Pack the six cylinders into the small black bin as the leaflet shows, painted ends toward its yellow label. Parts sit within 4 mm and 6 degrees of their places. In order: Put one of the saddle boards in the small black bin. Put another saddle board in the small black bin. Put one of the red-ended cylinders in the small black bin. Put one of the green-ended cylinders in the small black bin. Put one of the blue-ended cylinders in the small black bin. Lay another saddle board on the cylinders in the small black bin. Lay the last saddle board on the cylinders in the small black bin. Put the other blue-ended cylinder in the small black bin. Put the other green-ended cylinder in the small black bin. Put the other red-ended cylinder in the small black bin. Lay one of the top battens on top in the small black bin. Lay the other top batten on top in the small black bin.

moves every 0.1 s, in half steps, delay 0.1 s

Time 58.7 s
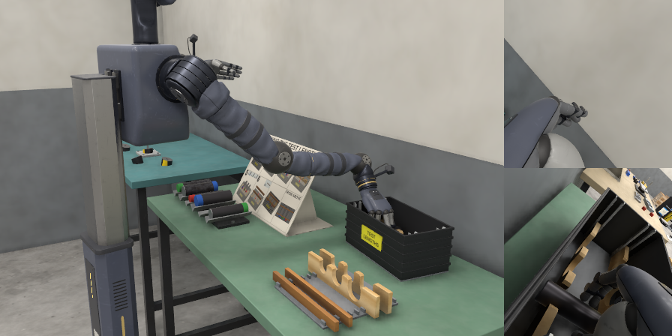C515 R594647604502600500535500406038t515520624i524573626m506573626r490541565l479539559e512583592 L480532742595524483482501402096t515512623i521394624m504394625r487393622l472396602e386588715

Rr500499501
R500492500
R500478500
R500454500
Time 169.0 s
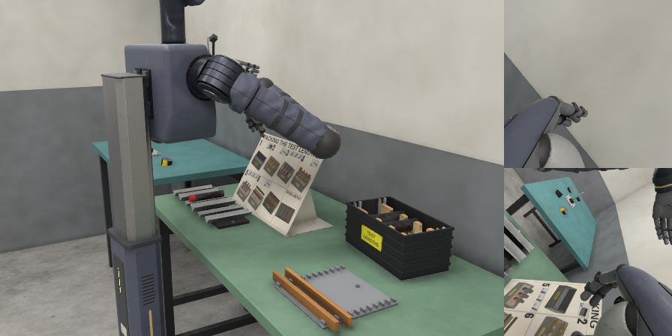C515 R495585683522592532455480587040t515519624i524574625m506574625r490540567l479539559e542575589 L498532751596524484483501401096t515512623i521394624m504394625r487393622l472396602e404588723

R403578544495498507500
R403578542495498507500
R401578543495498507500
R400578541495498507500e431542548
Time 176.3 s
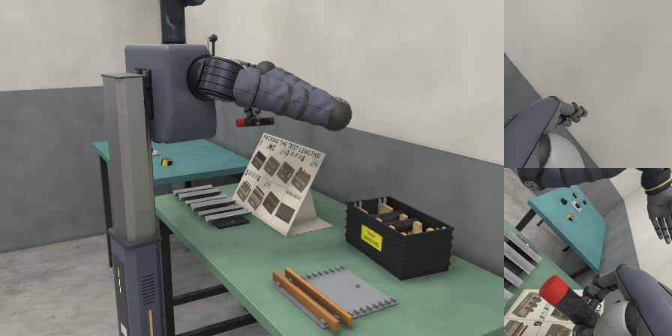C515 R501572679513597521457487589024t515527624i523566626m507566625r490543556l478542551e553553591 L498532751596524484483501401096t515512623i521394624m504394625r487393622l472396602e404588723

R602496434497504497500e508474381
R600496433
R597494431496502499500
R595494428496502499500
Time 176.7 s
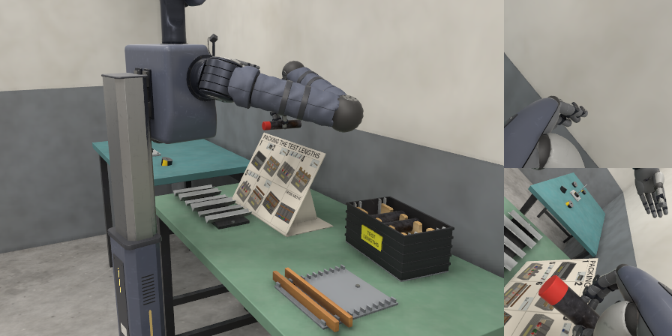C515 R526572662514597518458489590024t515527624i523566626m507566625r490543556l478542551e554547560 L498532751596524484483501401096t515512623i521394624m504394625r487393622l472396602e404589723

R592496426498502498500
R592496424496502499500
R589494421496502499500
R586494417497502497500
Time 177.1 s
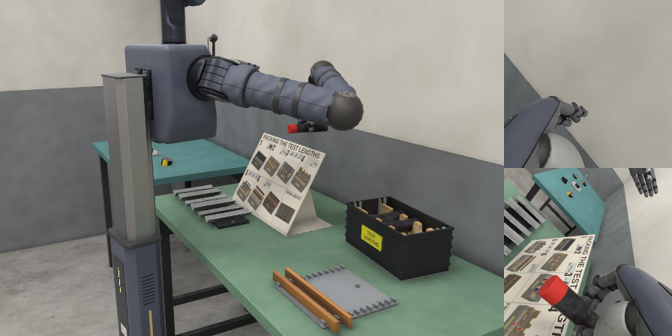C515 R543572648515598516459491591024t515527624i523566626m507566625r490543556l478542551e550543545 L498532751596524484483501401096t515512623i521394624m504394625r487393622l472396602e404589723

R584496416497502497500
R581496412496502499500
R579494411496502499500
R578496409496502499500
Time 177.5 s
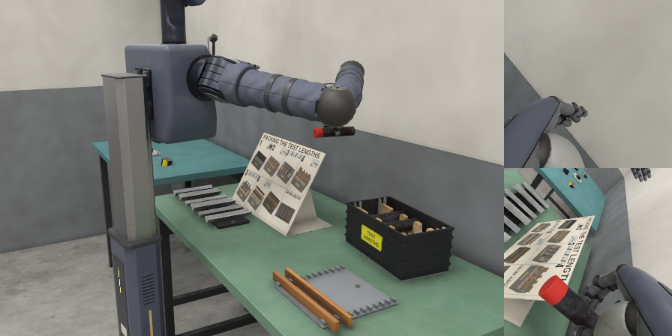C515 R562572630516598514461494592024t515527624i523566626m507566625r490543556l478542551e542538530 L498532751596524484483501401096t515512623i521394624m504394625r487393622l472396602e404589723

R576502407496504499500
R573510404
R571528404497502497500
R567546405495502497500
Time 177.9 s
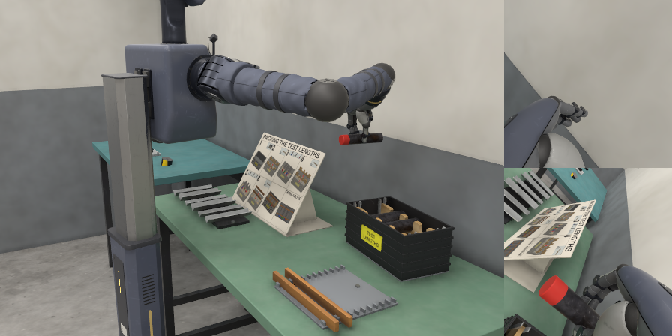C515 R579574609517598512462495593024t515527624i523566626m507566625r490543556l478542551e536534521 L498532751596524484483501401096t515512623i521394624m504394625r487393622l472396602e404589723

R562560408
R560568411498502498500
R559574413496502499500
R557574414495502497500e508512508
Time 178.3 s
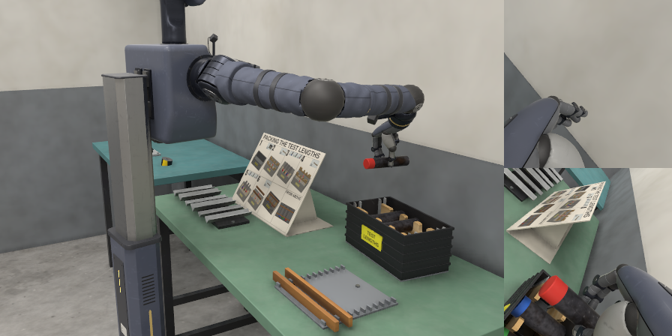C515 R593589590518598510464497593024t515527624i523566626m507566625r490543556l478542551e533533518 L498532751596524484483501401096t515512623i521394624m504394625r487393622l472396602e404589723

R552576419e511518514
R546576428498502498500e517524521
R528574449e515532521
R516562472498500498500e513530520
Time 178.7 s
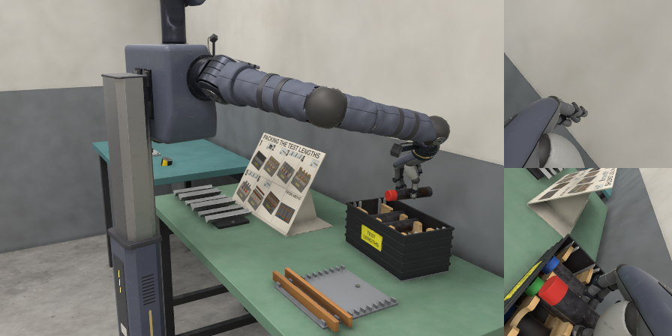C515 R604607573518598508465499594024t515527624i523566626m507566625r490543556l478542551e536538521 L498532751596524484483501401096t515512623i521394624m504394625r487393622l472396602e404589723

R504542489e507520513
R498520498e503508505
R496504501
hold
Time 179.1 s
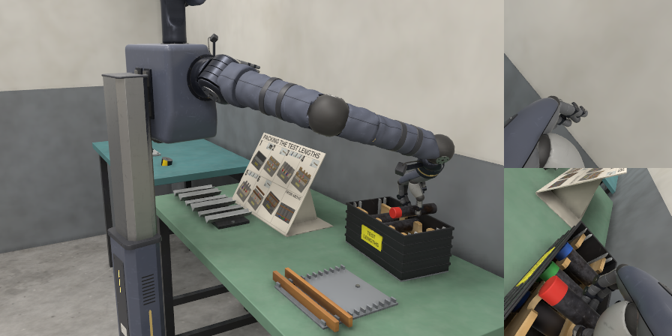C515 R605616570519598507465500594024t515527624i523566626m507566625r490543556l478542551e537543525 L498532751596524484483501401096t515512623i521394624m504394625r487393622l472396602e404588723

hold
Ri499485495m498484493
hold
hold
